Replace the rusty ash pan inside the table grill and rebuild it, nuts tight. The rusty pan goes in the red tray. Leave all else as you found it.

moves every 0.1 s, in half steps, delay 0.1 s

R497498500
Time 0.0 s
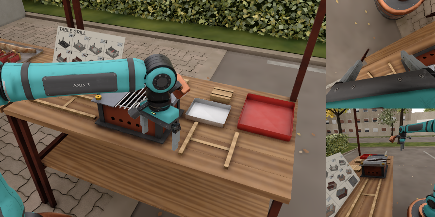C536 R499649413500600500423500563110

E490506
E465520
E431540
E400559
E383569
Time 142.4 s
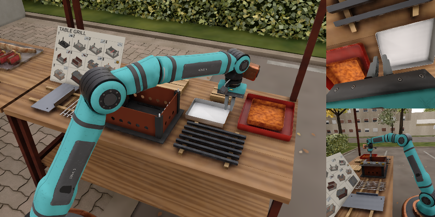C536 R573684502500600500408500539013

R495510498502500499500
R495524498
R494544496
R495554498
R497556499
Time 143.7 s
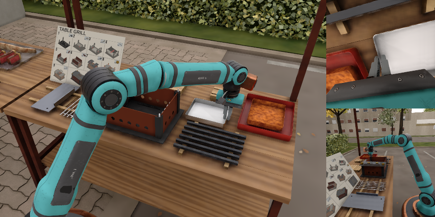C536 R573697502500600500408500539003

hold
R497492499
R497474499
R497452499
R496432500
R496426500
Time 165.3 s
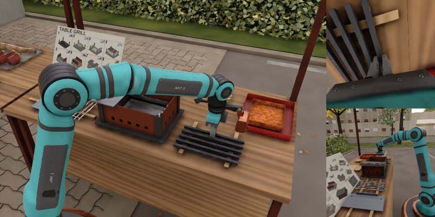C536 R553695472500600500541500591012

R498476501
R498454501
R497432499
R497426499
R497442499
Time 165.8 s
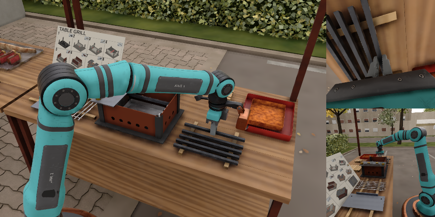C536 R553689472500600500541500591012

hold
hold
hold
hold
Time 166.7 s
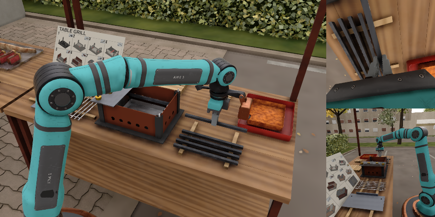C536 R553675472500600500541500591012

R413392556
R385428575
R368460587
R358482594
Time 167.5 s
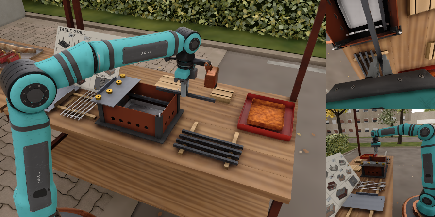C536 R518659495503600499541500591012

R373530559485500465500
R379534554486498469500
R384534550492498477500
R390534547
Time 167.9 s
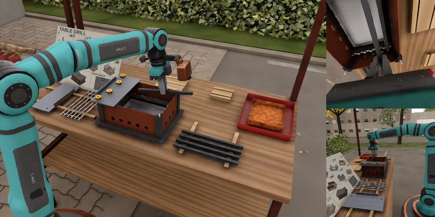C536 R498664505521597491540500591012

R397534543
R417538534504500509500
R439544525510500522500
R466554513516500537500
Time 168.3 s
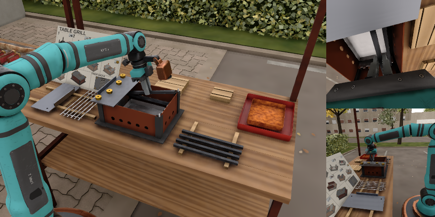C536 R482670512523597491540500592012

R483560505519500544500
R496556500515500535500
R499548498
R501530497
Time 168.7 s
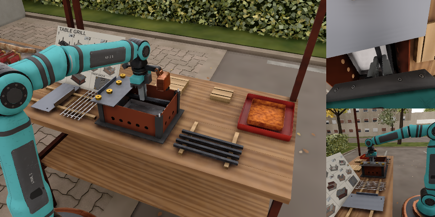C536 R479679513502600499540500592012

hold
hold
hold
R499502498500500500510
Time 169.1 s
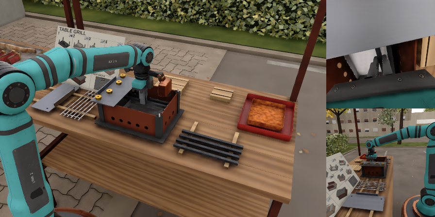C536 R479682513500600500540500592012

R499502498500500500506
hold
hold
R499492498
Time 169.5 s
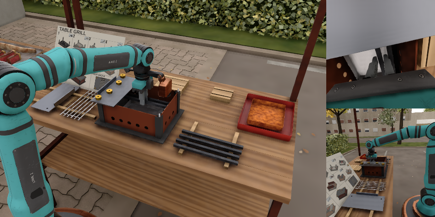C536 R479683513500600500540500592018

R499472498
R501442497
R509406492
R523384483500500500503
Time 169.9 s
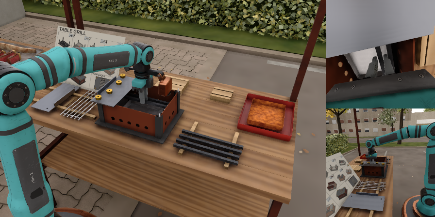C536 R479678513500600500540500592018

R553390462
R585412441
R615446419
R634474407500502500500
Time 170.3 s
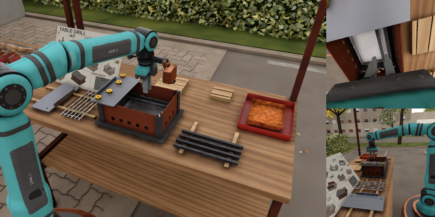C536 R488662507500600500540500592021

R641494399
R645508397
R645526398
R641544400
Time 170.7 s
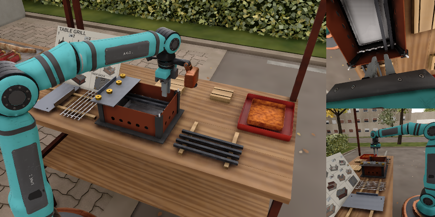C536 R510661492500600501541500591021

R639564403
R633578406
R630586409
R623588412
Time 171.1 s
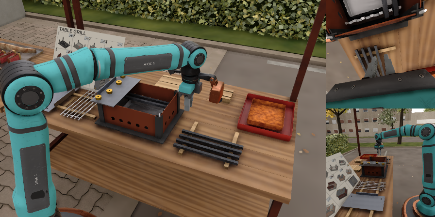C536 R532670477499600500541500591021

R604576425
R581560442
R550536465
R525518482
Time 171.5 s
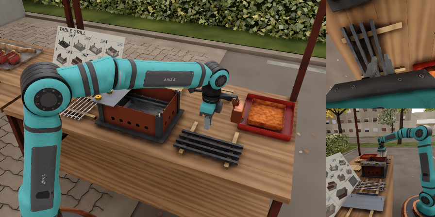C536 R548682466500600500541500591021

hold
hold
hold
hold
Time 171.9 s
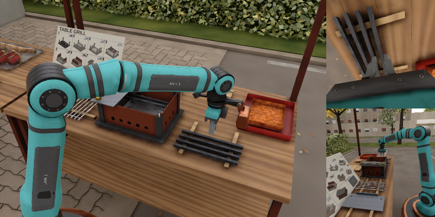C536 R551684465500600500541500591021

R497518499
R498540501
R500560500
R500564500
R497546499
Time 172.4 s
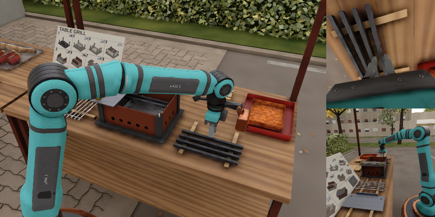C536 R551690465500600500541500591021

hold
hold
hold
R498498501
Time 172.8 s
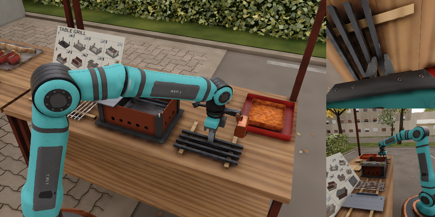C536 R551695464500600500541500591021

R498498501500500500480
hold
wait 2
R497486499
R497464499
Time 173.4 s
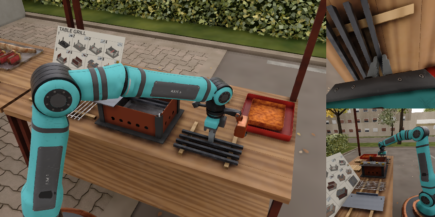C536 R551695465500600500541500591012

R497442499
R497426499
R497434499
R498454501
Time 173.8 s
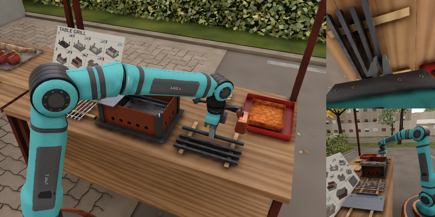C536 R551687465500600500541500591012

hold
hold
hold
hold
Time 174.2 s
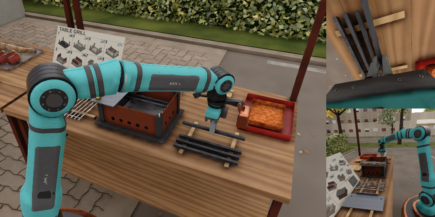C536 R551684465500600500541500591012

R497472499
R496442502
R486400508
R471374518
R441374540
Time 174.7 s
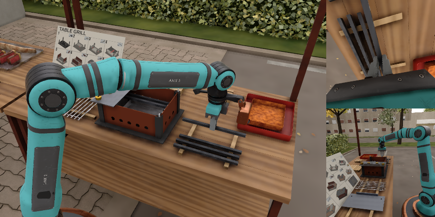C536 R550675465500600500541500591012

R412392557500498500500
R386428578
R369458589
R358482595
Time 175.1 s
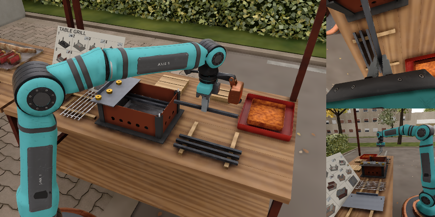C536 R537659474501600500540500592012

R355494597500500500500
R356504589496500491500
R363512580492500482500
R369522569487500471500
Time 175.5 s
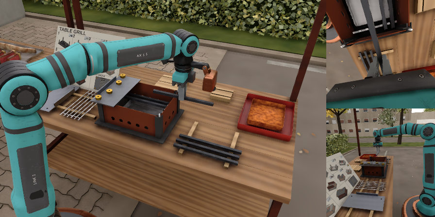C536 R515659489503600498540500592012

R375530559487500464500
R379534553488500468500
R384534549492500477500
R389534547
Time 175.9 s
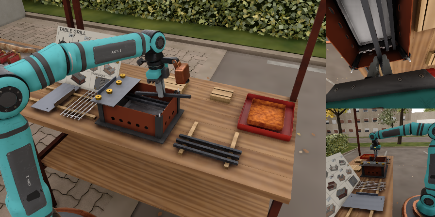C536 R496664499521597491541500591012

R397534544
R415538536504498509500
R439542525510498522500
R464552514516500537500
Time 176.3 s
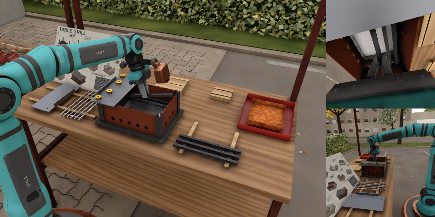C536 R480670506522597490540500592012

R485560505518500542500
R496558500515500535500
R499550498
R499530498
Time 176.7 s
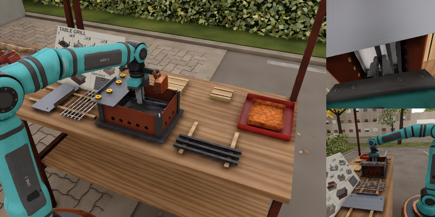C536 R477679507502600499540500592012

R499514498
R499504498501500502500
hold
hold
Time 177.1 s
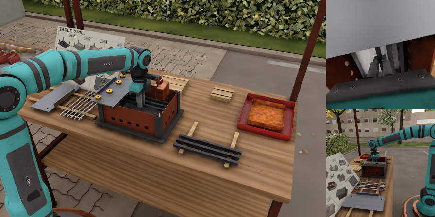C536 R477682507500600500540500592012

hold
R499502498500500500510
R499502498500500500506
hold
hold
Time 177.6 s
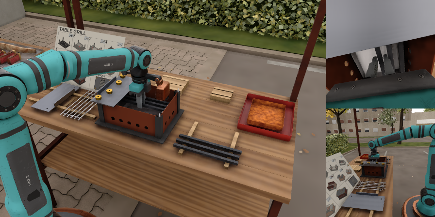C536 R477683507500600500540500592018

R499482498
R499458498
R505424496
R514392487
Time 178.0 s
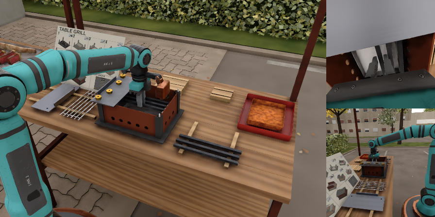C536 R477678507500600500540500592018

R538384472500500500503
R568398451
R600430428
R625462411
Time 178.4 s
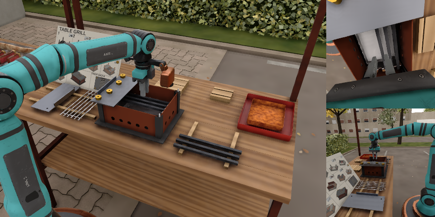C536 R486662501500600500540500592021

R638486401
R643502397
R644518396
R643534397499502498500
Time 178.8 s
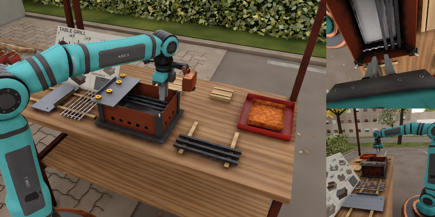C536 R507661486500600500540500592021

R640554400
R634570402
R629582406
R625588407
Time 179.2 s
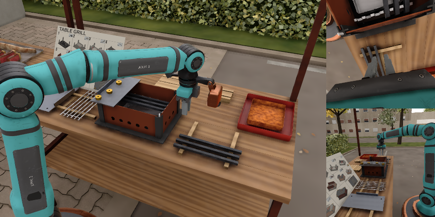C536 R529670471500600500541500591021

R614584416
R594570430
R564548452
R536526473
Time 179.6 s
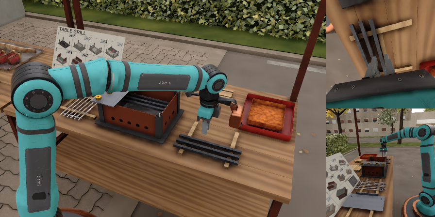C536 R545682459500600500541500591021

hold
R503502497
hold
hold
R497520499
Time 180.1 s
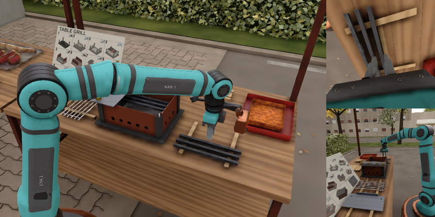C536 R547684457500600500541500591021

R498542501
R498562501
R500564500
R497546499
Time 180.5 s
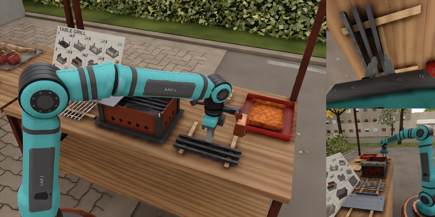C536 R548690458500600500541500591021

R497524499
hold
hold
R497498499500500500480
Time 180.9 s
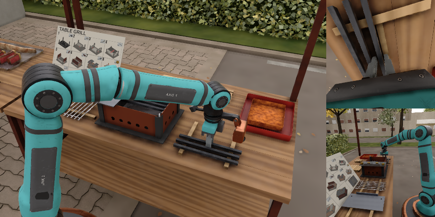C536 R548695457500600500541500591021

hold
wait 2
R497494499
R498476501
R498454501
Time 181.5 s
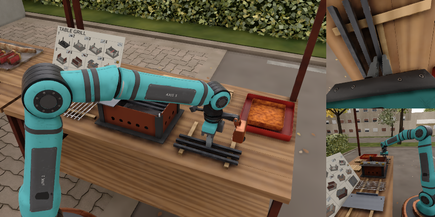C536 R548695457500600500541500591012

R498434501
R497426499
R497444499
R497466499
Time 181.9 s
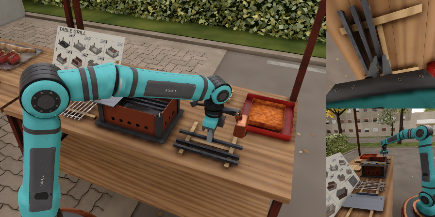C536 R548686457500600500541500591012

hold
R498494501
hold
hold
R497470499
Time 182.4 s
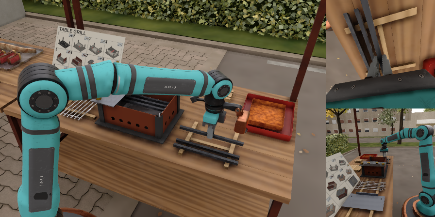C536 R548684457500600500541500591012

R496442500
R486400508
R471374519
R442374541
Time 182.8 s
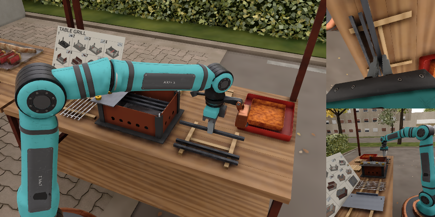C536 R546673458500600500541500591012

R412392559500498500500
R386428579
R370460591
R362482598
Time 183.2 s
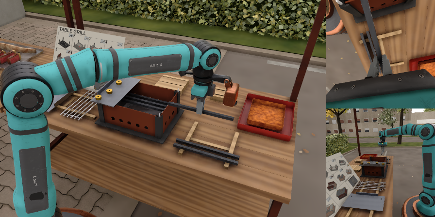C536 R532659469501600499540500592012

R358494599500500500500
R359502592497500493500
R362512584492500482500
R367522571489500470500
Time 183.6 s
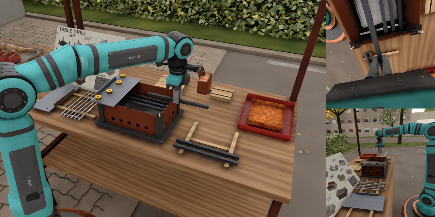C536 R510659484504600497540501592012

R374530562487500464500
R379534553488500468500
R384536549490500478500
R388534548494500487500
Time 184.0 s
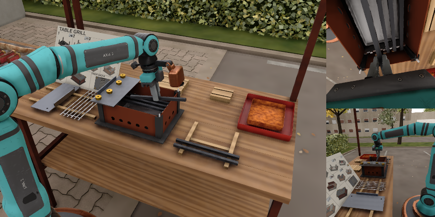C536 R491664494522597490541500591012

R397534544498500496500
R415536536504498509500
R439542525510498522500
R464552514516500537500
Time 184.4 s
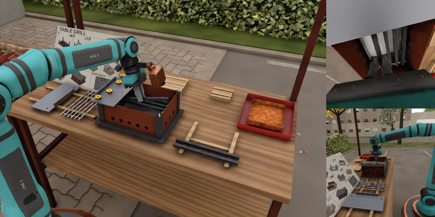C536 R476671500521597491540500592012

R485560505519500544500
R496558500518500536500
R499548498511500521500
R499530498
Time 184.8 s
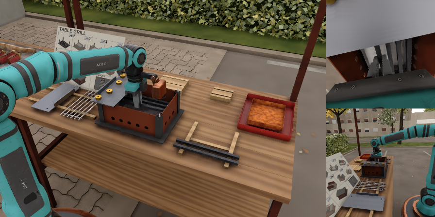C536 R474680501501600500540500592012

R499516498
hold
hold
R500502500500500500510
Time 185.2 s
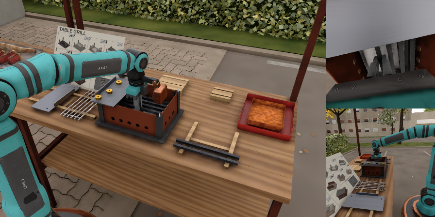C536 R474682501500600500540500592012

R500502500500500500506
R499496498
R499472498
R501444497
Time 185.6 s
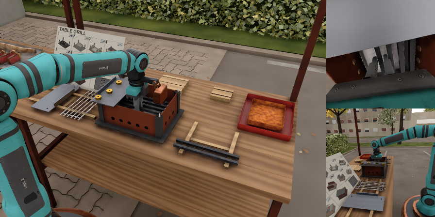C536 R474682501500600500540500592018

R509408492
R522384481
R550388461500500500503
R580410439
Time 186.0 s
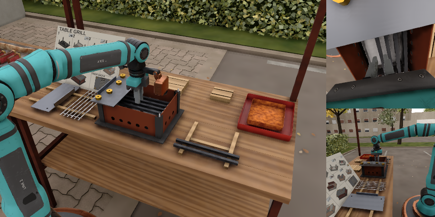C536 R477667499500600500540500592021

R610446417
R631474404
R640496396
R644510394
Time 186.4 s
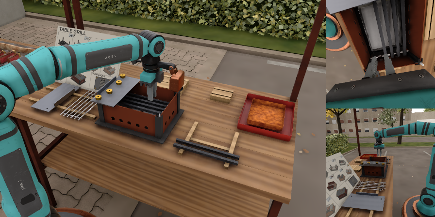C536 R496660485500600501540499592021

R644526394
R640544396
R634562398
R630578402499502498500
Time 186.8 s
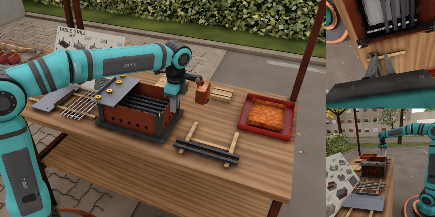C536 R518666469499600501540500592021

R627586406
R620588410
R603578422
R580560438
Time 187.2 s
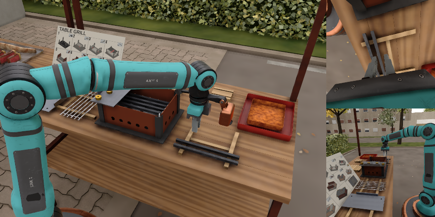C536 R537679455499600501541500591021

R548536461
R524518480
hold
hold
